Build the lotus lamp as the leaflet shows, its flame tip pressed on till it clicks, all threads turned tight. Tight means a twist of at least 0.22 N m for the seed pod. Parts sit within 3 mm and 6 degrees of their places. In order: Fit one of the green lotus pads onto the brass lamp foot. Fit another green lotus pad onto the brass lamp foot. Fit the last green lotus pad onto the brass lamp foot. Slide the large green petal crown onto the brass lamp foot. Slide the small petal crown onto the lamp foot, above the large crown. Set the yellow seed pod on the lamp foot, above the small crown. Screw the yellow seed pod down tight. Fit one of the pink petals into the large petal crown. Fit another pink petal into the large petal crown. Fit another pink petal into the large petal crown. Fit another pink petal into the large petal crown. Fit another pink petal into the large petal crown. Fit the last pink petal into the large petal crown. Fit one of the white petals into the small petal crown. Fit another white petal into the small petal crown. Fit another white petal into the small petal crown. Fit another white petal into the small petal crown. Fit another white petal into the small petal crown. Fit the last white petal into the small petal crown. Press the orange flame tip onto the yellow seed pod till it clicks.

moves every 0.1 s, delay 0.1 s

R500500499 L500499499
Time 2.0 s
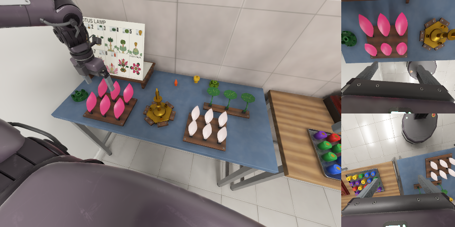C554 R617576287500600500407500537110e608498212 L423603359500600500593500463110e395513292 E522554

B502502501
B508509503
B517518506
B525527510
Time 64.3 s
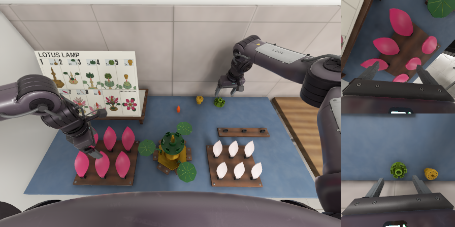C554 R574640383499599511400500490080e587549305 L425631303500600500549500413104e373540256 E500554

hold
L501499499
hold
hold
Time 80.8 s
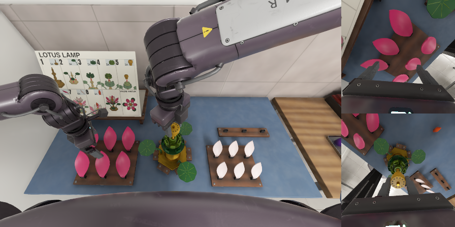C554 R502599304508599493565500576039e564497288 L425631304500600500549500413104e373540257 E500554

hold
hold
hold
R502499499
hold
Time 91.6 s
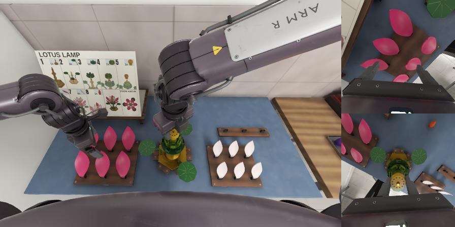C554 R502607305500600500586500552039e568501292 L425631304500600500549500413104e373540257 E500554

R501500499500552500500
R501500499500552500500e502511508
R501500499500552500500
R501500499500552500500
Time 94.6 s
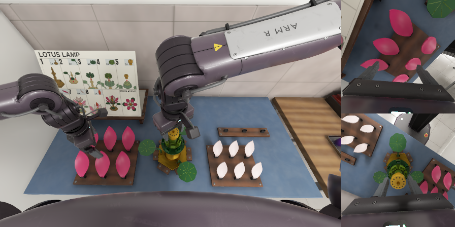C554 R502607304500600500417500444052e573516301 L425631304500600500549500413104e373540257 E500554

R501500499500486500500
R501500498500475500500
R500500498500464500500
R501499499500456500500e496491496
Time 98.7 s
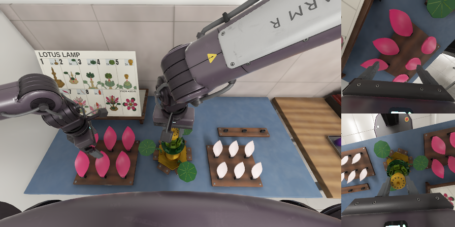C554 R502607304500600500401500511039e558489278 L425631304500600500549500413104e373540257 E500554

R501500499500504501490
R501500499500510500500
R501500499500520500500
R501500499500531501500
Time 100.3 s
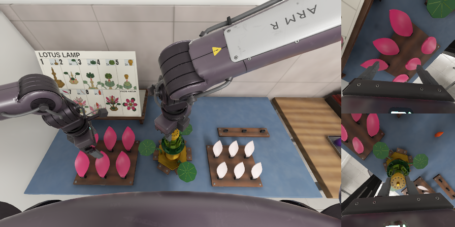C554 R502608305500600500578500562039e568502292 L425631304500600500549500413104e373540257 E500554

R500500499500552500500
R500500499500552500500e501509507
R500500499500552500500
R500500499500552500500
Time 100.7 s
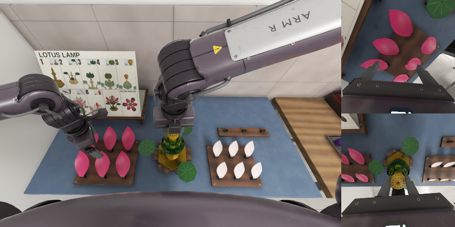C554 R502608305500600500600500497039e570506295 L425631304500600501549500413104e373540257 E500554

R500500499500551500500
R500500499500551500500e501509506
R500500499500552500500
R500500499500552500500
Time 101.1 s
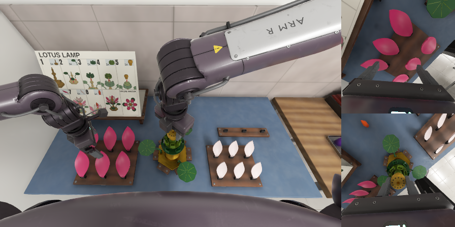C554 R502608305500600500560501420039e571512299 L425631304500600500549500413104e373540257 E500554

R500500499500552500500e502509505
R500500499499552500500
R500500499500552500500e500501501
R500500499500552500500e499498500
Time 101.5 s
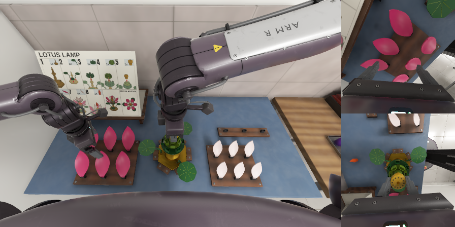C554 R502608305500600500485500401039e572514300 L425631304500600500549500413104e373540257 E500554

R500500499500549500500
R500500499500544501500e502507503
R500500499500536501500
R500500499500525500500
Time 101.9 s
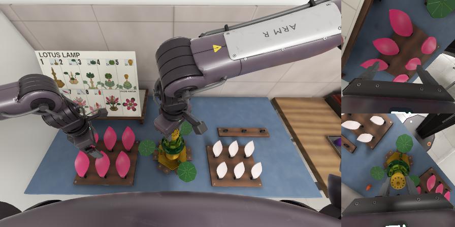C554 R502608304500600500424500435039e572516301 L425631304500600500549500413104e373540257 E500554

R500500499500514501500
hold
R501500499500501500500
hold
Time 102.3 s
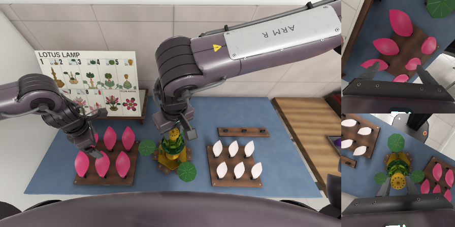C554 R502608304500600500413500450039e573517301 L425631304500600501549500413104e373540257 E500554

hold
R501500499500500501513
hold
hold
hold
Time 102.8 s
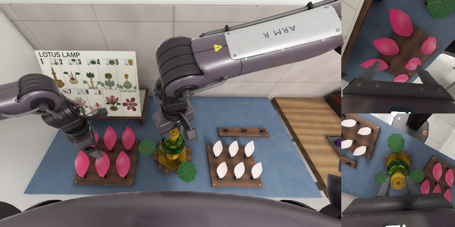C554 R502608304500600500413500450052e573517301 L425631304500600500549500413104e373540257 E500554

hold
hold
R500499499500496500500
R500499499500490500500
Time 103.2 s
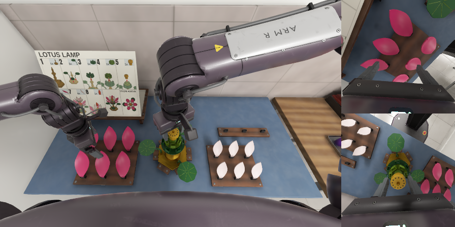C554 R502608304500600500415500448052e573517301 L425631304500600500549500413104e373540257 E500554

R501500499500480500500
R502500499500469500500e497493497
R501499499500459500500
R501499499500453500500
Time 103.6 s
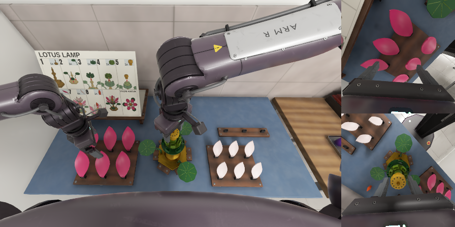C554 R502608304500600500446500416052e572515300 L425631304500600500549500413104e373540257 E500554

R501500499500449500500e497490495
R501500499500448500500
R501499499500448500500
R501499499500448501500e497489494
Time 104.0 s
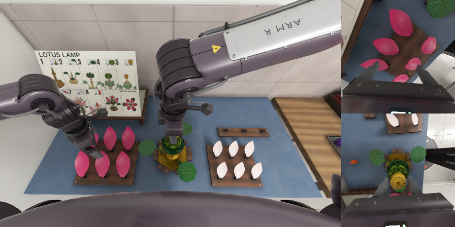C554 R502608305500600500521500402052e571511298 L425631304500600500549500413104e373540257 E500554

R501499499500448501500
R501499498501449500500
R501500498501449500500e494490493
R501500499500448500500
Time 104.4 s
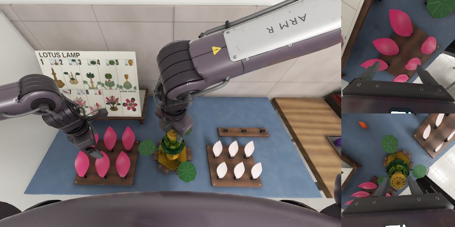C554 R502608304500600500585500447052e569506295 L425631304500600500549500413104e373540257 E500554

R501499500500448500500
R501499499500448501500e495489492
R501499499500448500500
R501499499500448500500
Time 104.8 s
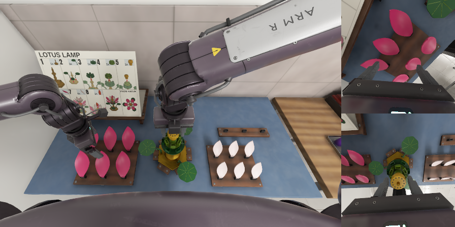C554 R502608304500600500599500514052e568502292 L425631304500600500549500413104e373540257 E500554

R501500499500449501500e494491492
R501500499500449501500
R501499499500448500500
R501499499500448500500
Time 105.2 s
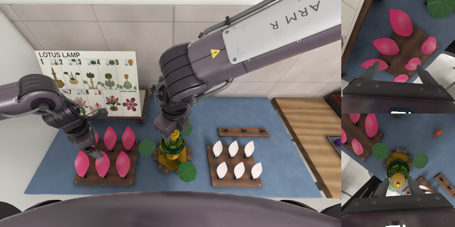C554 R502608304500600500559500580052e565497288 L425631304500600500549500413104e373540257 E500554

R501499499500448500500e491490489
R501500498500448500500
R501500499500449500500
R501499499500449501500e490491490
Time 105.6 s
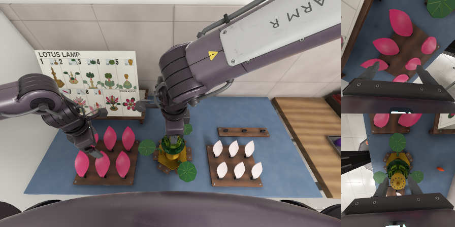C554 R502608304500600500484500599052e562493284 L425631304500600500549500413104e373540257 E500554

R502499499500448501500
R502499499500448500500e493495494
R501500499500451500500e497500500
R500499500500456500500
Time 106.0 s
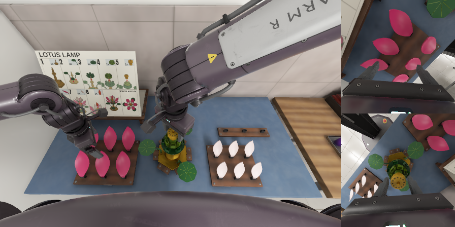C554 R502608305500600500414500550052e558490280 L425631304500600500549500413104e373540257 E500554

R501499499500465500500
R501499499500475500500
R501500498500485500500
hold
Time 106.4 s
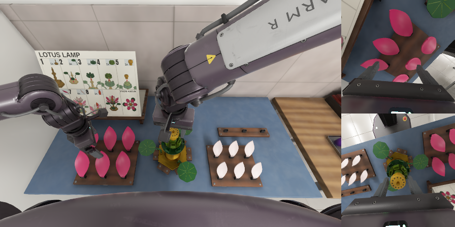C554 R502608305500600500401500514052e557488278 L425631304500600500549500413104e373540257 E500554

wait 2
R501499499500500500460
R501499499500500500460
R501499499500500501460
hold
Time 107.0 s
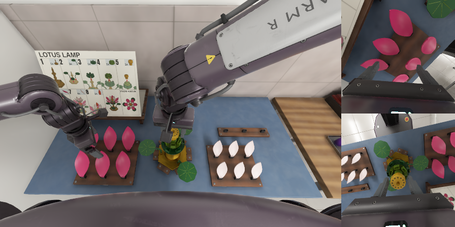C554 R502608304500600500401500511052e556488278 L425631304500600500549500413104e373540257 E500554

R501500499500500500460
hold
R501500499500504500500
R501500499500511500500
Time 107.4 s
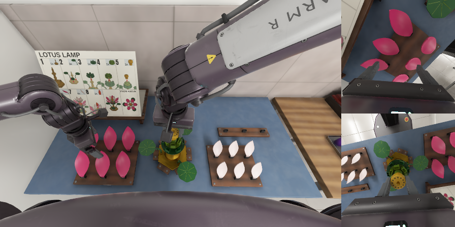C554 R502608305500600500401500512039e557488278 L425631304500600501549500413104e373540257 E500554

R501500499500520500500
R501500499500531500500
R501500499500541500500
R501500499500547500500e506508510
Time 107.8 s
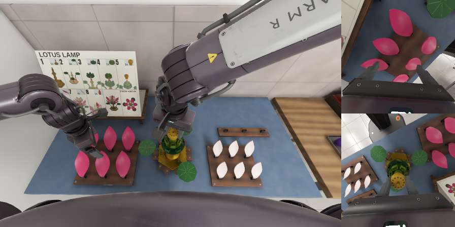C554 R502608305500600500412500548039e560491281 L425631304500600500549500413104e373540257 E500554

R501500499500550500500
R501500499500552500500
R501500499500552500500
R501500499500552500500e505510510
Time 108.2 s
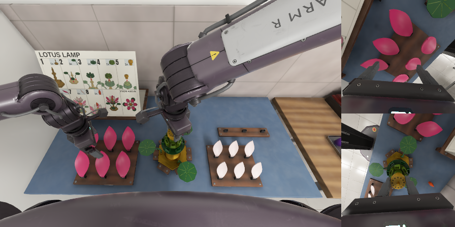C554 R502608305500600500462500592039e563494285 L425631304500600500549500413104e373540257 E500554

R501500499500552500500
R501500499500552500500
R501500499500552500500
R501500499500552500500e503510509
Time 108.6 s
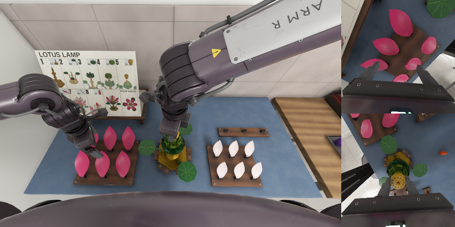C554 R502608304500600500548500588039e567499290 L425631304500600500549500413104e373540257 E500554

R501500499500552500500
R501500499500552500500
R501500500500552500500e503511508
R501500500500552500500
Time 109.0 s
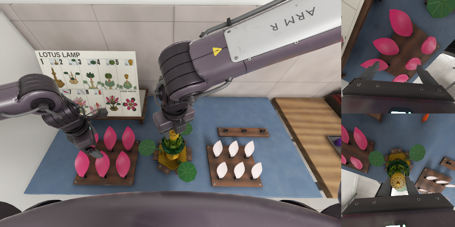C554 R502608305500600500593500536039e569503293 L425631304500600501549500413104e373540257 E500554

R501500500500552500500
R501500499500552500500e502510508
R501500499500552500500
R501500499500551500500
